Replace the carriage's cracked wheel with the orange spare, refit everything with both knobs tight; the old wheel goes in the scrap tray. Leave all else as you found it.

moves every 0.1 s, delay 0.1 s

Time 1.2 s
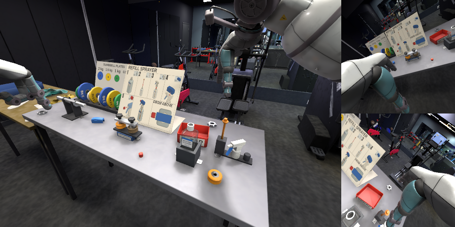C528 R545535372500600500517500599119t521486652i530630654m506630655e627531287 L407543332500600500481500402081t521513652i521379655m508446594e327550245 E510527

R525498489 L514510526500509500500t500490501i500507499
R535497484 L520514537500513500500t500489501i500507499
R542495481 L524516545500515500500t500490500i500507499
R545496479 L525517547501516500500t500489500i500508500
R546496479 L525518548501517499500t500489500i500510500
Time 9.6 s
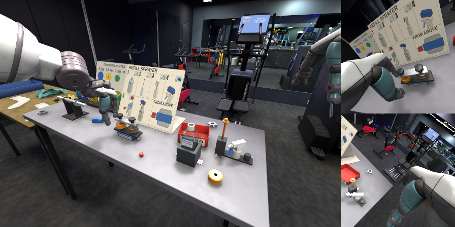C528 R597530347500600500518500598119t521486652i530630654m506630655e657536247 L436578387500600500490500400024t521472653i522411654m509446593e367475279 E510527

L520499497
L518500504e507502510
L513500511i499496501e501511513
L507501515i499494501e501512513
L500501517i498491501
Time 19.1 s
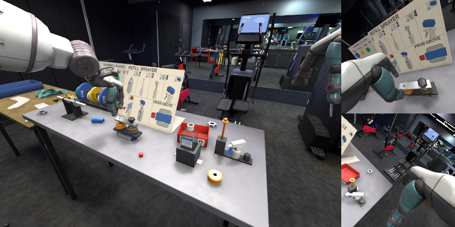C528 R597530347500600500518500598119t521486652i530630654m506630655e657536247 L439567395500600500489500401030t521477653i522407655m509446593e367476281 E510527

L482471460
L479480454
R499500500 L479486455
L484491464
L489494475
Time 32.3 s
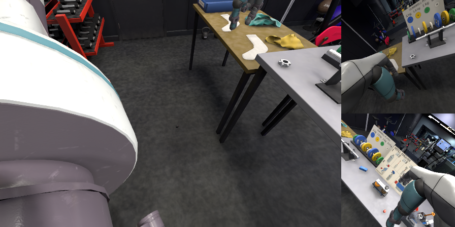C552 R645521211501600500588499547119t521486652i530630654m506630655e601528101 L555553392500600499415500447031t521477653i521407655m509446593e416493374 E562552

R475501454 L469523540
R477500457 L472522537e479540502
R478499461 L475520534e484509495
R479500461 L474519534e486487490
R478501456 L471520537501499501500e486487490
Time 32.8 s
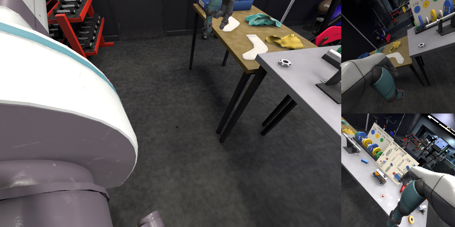C552 R633521190501600500588499547119t521486652i530630654m506630655e581528081 L541564411501600499416500446031t521477653i521407655m509446593e405507373 E562552

R476500455 L469522539e488493492
R475498457 L468523541e490495493
R479499464500500501500 L469524541e493497495
R486500473 L471523540
R493501484 L476519534
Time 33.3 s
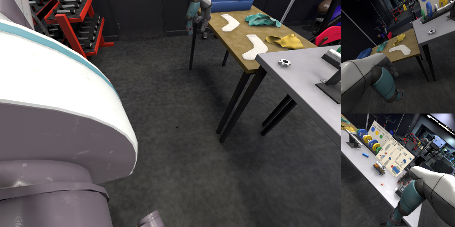C552 R622521170501600500588499547119t521486652i530630654m506630655e561528068 L527574429500600499416500446031t521477653i521407655m509446593e401505370 E562552

L482515525
R500500499 L489509515
hold
hold
L500499499
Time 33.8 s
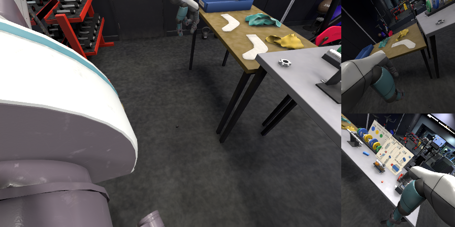C552 R620521166500600500588500547119t521486652i530630654m506630655e555527065 L518581441500600500416500446031t521477653i521407655m509446593e399506370 E562552

hold
R500502501 L500502500
R500508501e497503499 L501508500e501506501
R501515500e494506498 L501516500e502513501
R501523500e490509497 L500524500e503517501
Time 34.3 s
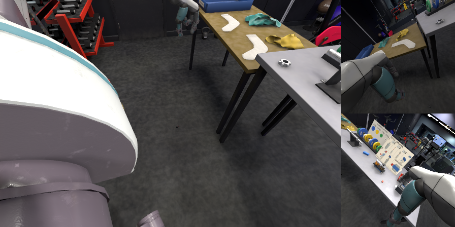C552 R620522166500600500588500547119t521486652i530630654m506630655e555527065 L518581441500600500416500446031t521477653i521407655m509446593e399507370 E562552

R501526501e487508496 L500527500500499501500e503518501
R501522501e489508497 L500523501e503515500
R500520500e492511499 L500520501500500500500e503514500
R500520499e493512499 L500519500e502514499
R500519499e493511499 L500519500e502514499
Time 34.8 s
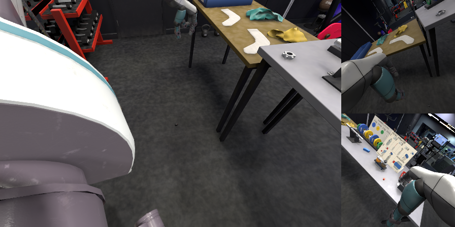C552 R618523165500600499588500547119t521486652i530630654m506630655e546522062 L515583439499600500416499445031t521477653i521407655m509446593e398505369 E562552

R500518500e494511500 L500518500e502514499
R500518500e494512500 L501519500e503514499
R500520500e493512500 L501520499e503515499
R500519500e493512501 L500519500e502515498
R500520500e492513501 L499519500e502516498
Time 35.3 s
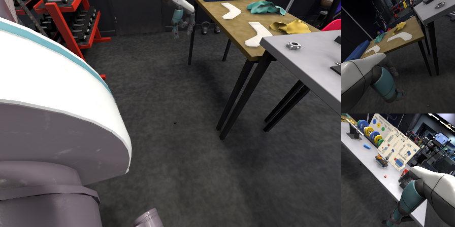C552 R615522163500600499588500547119t521486652i530630654m506630655e539517060 L512582437499600500416499445031t521477653i521407655m509446593e396501366 E562552

R499518499e493515501 L499518500e502516498
R499513499e496517502 L500513500e501513497
R498505499e498511501 Le500507497
hold
R500500500
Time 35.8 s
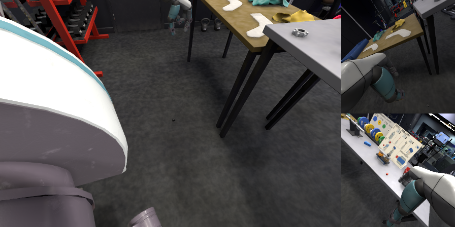C552 R611517161500600500588500547119t521486652i530630654m506630655e534511059 L509577436499600500416499445031t521477653i521407655m509446593e393495363 E562552

R500504500 L499503499
R501505500e498502500 L500505500e500503500
R501504500e498504500 L500505500e500504499
R500504500e499505500 L500505500
R500505500e499504500 L500504500
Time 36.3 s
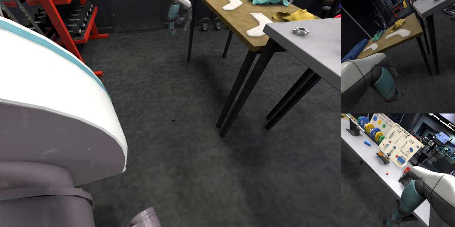C552 R610517161500600500588500547119t521486652i530630654m506630655e533511059 L508577435499600500416499445031t521477653i521407655m509446593e393495363 E562552

R500505500e498503500 L500505500
R500505500e498504500 L500506500
R500505501e498504500 L500505500
R500505501e499504500 L500504500
R500505500e499504500 L500504500
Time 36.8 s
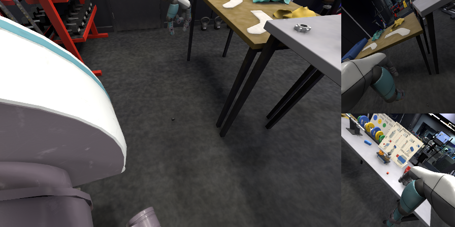C552 R610516160500600500588500547119t521486652i530630654m506630655e531510059 L507577435499600500416499445031t521477653i521407655m509446593e392494363 E562552

R500504499e498503500 L500504500
R500503500e498502500 L500503500
R500502500e499502500 L500502500
hold
hold
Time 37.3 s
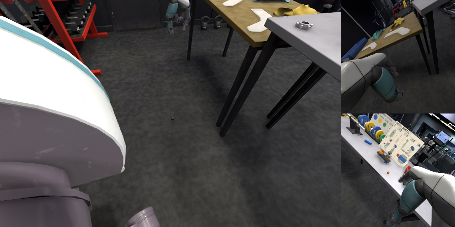C552 R609516160500600500588500547119t521486652i530630654m506630655e530509059 L507576434499600500416499445031t521477653i521407655m509446593e392492362 E562552

hold
E506491
E522467
E543435
E560410
E564405
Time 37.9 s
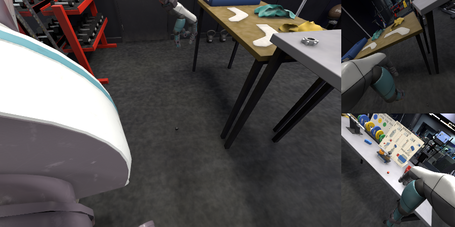C544 R601519148500600500592500538119t521486652i530630654m506630655e513512055 L527579431499600500411499454031t521477653i521407655m509446593e405496370 E568543

E552423
hold
hold
hold
hold
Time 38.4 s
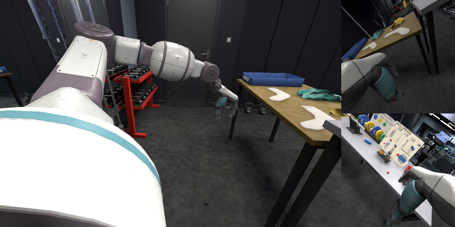C525 R581526125500600500598500518119t521486652i530630654m506630655e475519053 L569586418499600500403499474031t521477653i521407655m509446593e438503384 E580525

hold
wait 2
B503501500
B512506500
L501501501 B525512500
B539519500
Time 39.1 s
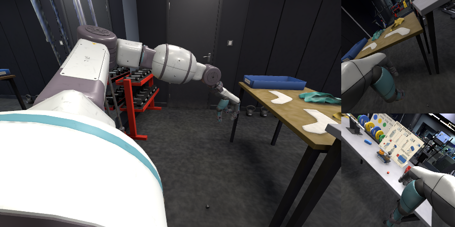C525 R581526125500600500598500517119t521486652i530630654m506630655e475519054 L570586418500600500403500474031t521477653i521407655m509446593e439503385 E580525

L503505502499500500500 B549524500
B554526500
L501501501 B554526500
B549523500
B540519500
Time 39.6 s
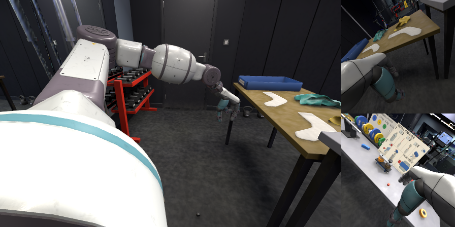C525 R581526125500600500598500517119t521486652i530630654m506630655e477519055 L570586418500600500403500474031t521477653i521407655m509446593e440503386 E580525

B527512500
B512506500
hold
hold
hold
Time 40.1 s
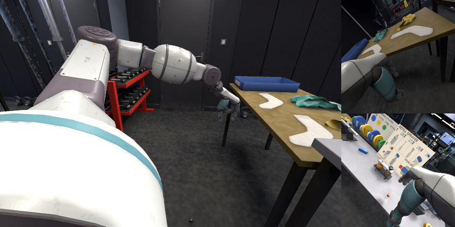C525 R581526125500600500598500517119t521486652i530630654m506630655e475519053 L570586418500600499403500474031t521477653i521406655m509446593e438503385 E580525

L501502500
hold
hold
hold
hold
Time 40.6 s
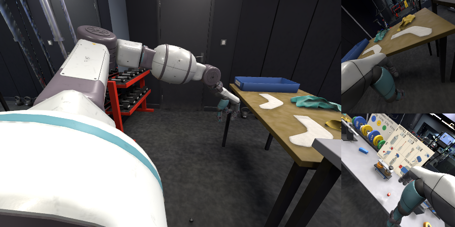C525 R581526125500600500598500517119t521486652i530630654m506630655e475519053 L570586417500600499403500474031t521477653i521406655m509446593e438503385 E580525

hold
L497510498t500499500i500501500
L493522496
L489537494
L486546493
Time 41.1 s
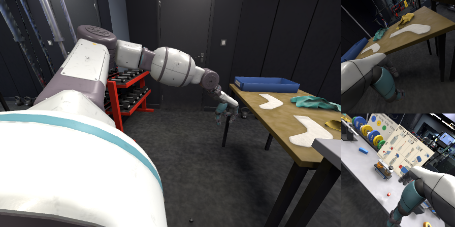C525 R581526125500600500598500517119t521486652i530630654m506630655e475519053 L568594416500600500403500474030t521476653i522407655m509446593e438503385 E580525

L484553492
L484554492
L484554491
L484554491
L484554491
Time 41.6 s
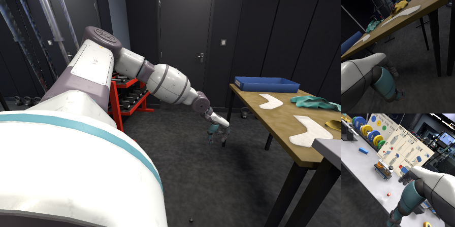C525 R581526125500600500598500517119t521486652i530630654m506630655e475519053 L559622412500600499403500474029t521476653i522407655m509446593e440506386 E580525

L483554492
L483553492
L484553492
L485553492
L484554492
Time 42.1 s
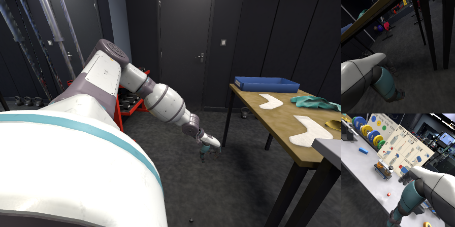C525 R581526125500600500598500517119t521486652i530630654m506630655e475519053 L552647408500600499403500474029t521476653i522407655m509446593e443514389 E580525

L484553492
L485551492501500500500
L486548493
L487546493e505528503
L487544493e510525504
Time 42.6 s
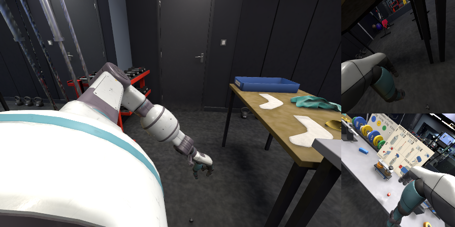C525 R581526125500600500598500517119t521486652i530630654m506630655e475519053 L543675403500600499403500474029t521476653i522407655m509446593e442536392 E580525

L487543494
L490541495
L490543495
L492543495
L492545496500500499500
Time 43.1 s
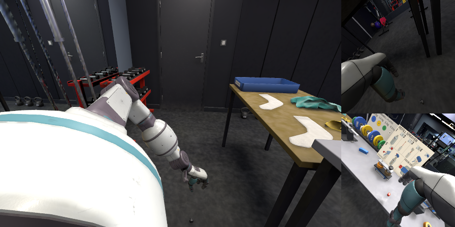C525 R581527125500600500598500517119t521486652i530630654m506630655e475519053 L538696401499600499403499474029t521476653i522407655m509446593e448546393 E580525

L494550496
L495555497
L498557498
L499557500
L500556500e532545490
